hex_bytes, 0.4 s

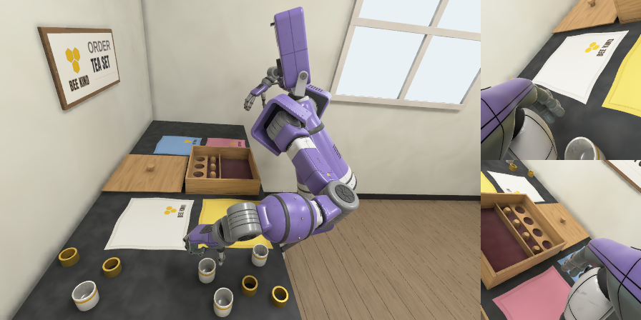R 129 366 1291, 0 100 0, -86 0 -51, 96, tips 15 -12 123, 21 106 124, 4 106 125, -13 107 122. L -45 549 418, 0 100 0, 89 0 -45, 78, tips 15 0 125, 24 -93 125, 6 -93 125, -10 -40 66. Base. Camera 648, 5 49 87, 100 -10 0

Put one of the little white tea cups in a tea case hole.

8008008008008008000008008008008008008008008008008008008007ED80984D7FE7FC7352FA800800800800800800800800800800800800800800800
